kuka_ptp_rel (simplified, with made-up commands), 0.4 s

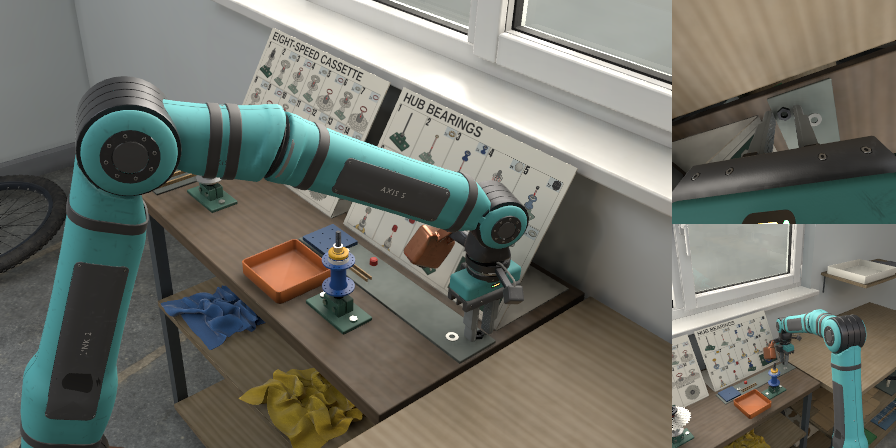R joints 19 13 104 0 63 -106, 713 -227 20, 0 0 -100, -100 6 0, 26. Camera -57 -912 873, 48 69 -54, 82 -58 0

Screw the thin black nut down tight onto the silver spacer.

PTP_REL {A1 -0.02, A2 -0.24, A3 -0.37, A4 0.05, A5 0.74, A6 -0.25}
GRIP(0.4)
